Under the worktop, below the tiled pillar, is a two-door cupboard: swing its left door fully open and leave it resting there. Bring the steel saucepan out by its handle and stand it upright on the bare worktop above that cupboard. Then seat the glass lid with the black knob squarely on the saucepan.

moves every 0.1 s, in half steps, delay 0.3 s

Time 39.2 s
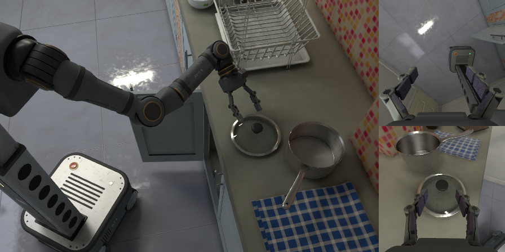C556 R543745427545558432417500445066e461712407 L316691545500600500590500456106e263611487

R514516473
R524528458
R528534453
R527532456
R522526463
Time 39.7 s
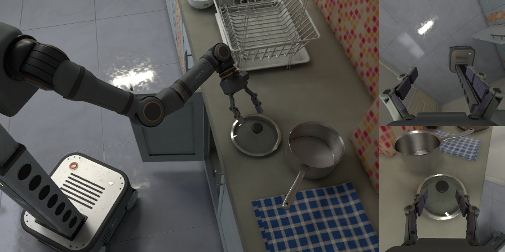C556 R545748423545557432417500445066e461712406 L316691546500600500590500456106e263611487

R513516475
R506510483
hold
hold
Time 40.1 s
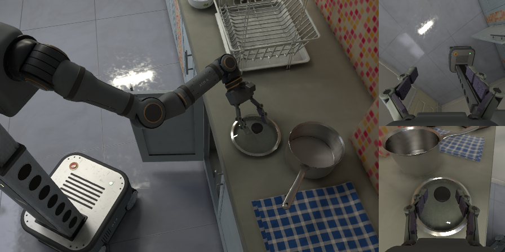C556 R550753417545557432417500445066e462711404 L316691545500600500590500456106e263611487

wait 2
R498496499500500500460
R498496499500500500460
R498496499500500500460
hold
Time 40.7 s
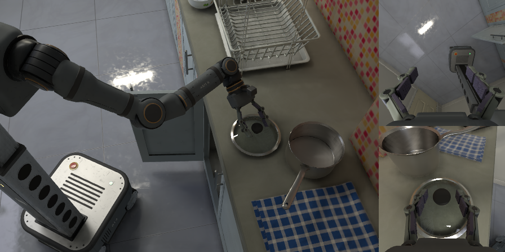C556 R550754416545557432417500445066e462711404 L316691546500600500590500456106e263611487

R498498499500500500460
R498498499500500500460
R498498499500500500490
R498498499500500500490
